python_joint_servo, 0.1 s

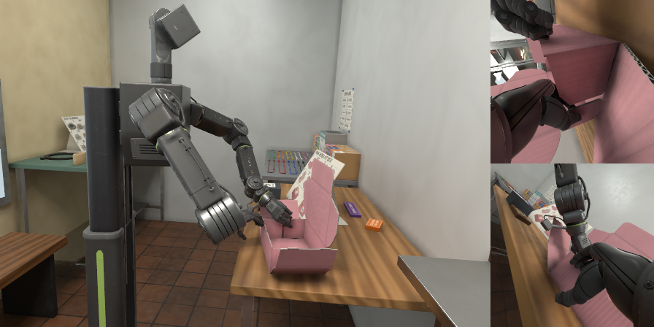R joints 39 29 -108 113 -48 -62 97, 350 51 55, 49 32 -81, 66 47 58, 57, tips 13 4 104, 17 74 106, 3 74 105, -11 75 102, -24 75 92. L joints 70 42 -123 104 -34 -31 48, 503 101 54, 79 5 -61, -4 100 3, 0, tips 13 -32 104, 14 -41 105, 5 -38 53, -9 -36 47, -18 -35 43. Torso joints 785. Base. Camera 234 -1055 503, 8 98 -19, 100 -7 4
right.servo_j([0.677, 0.511, -1.882, 1.964, -0.842, -1.086, 1.692])
right.gripper.move(0.057)
right.move_thumb(0.013, 0.004, 0.104)
right.move_index(0.017, 0.074, 0.106)
right.move_middle(0.003, 0.074, 0.105)
right.move_ring(-0.011, 0.075, 0.102)
right.move_little(-0.024, 0.075, 0.092)
left.servo_j([1.229, 0.732, -2.140, 1.808, -0.600, -0.540, 0.836])
left.gripper.move(0.000)
left.move_thumb(0.013, -0.032, 0.104)
left.move_index(0.014, -0.041, 0.105)
left.move_middle(0.005, -0.038, 0.053)
left.move_ring(-0.009, -0.036, 0.047)
left.move_little(-0.018, -0.035, 0.043)
torso.move(0.785)
base.move(0.000, 0.000, 0.000)

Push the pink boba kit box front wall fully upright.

right.servo_j([0.677, 0.515, -1.881, 1.962, -0.829, -1.076, 1.701])
right.move_middle(0.003, 0.075, 0.105)
right.move_ring(-0.011, 0.076, 0.102)
right.move_little(-0.025, 0.064, 0.094)
left.servo_j([1.114, 0.711, -2.110, 1.780, -0.801, -0.736, 0.833])
left.move_thumb(0.021, -0.058, 0.091)
left.move_index(0.020, -0.015, 0.089)
left.move_middle(0.005, -0.037, 0.053)
left.move_ring(-0.009, -0.036, 0.046)
left.move_little(-0.018, -0.034, 0.044)
